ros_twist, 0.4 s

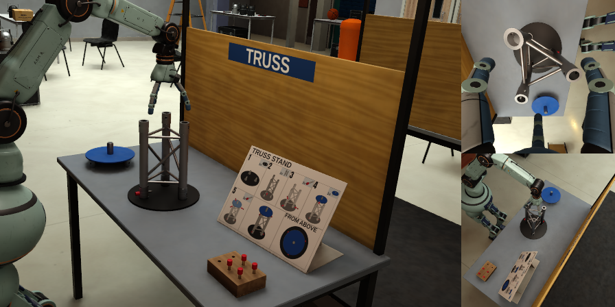R 529 -26 1063, 0 0 -100, -73 68 0, 142, tips 0 -83 146, 71 41 147, -71 41 147. Base. Camera -548 -1309 1484, 70 63 -33, 68 -73 6

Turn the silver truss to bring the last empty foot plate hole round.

twist: {linear: {x: 0.005, y: -0.007, z: -0.034}, angular: {x: 0.00, y: 0.00, z: -0.03}}
gripper: {position: 0.142}
thumb: {thumb_x: 0.000, thumb_y: 0.000, thumb_z: 0.000}
index: {index_x: 0.000, index_y: 0.000, index_z: 0.000}
middle: {middle_x: 0.000, middle_y: 0.000, middle_z: 0.000}
cmd_vel: {linear: {x: 0.000, y: 0.000}, angular: {z: 0.000}}
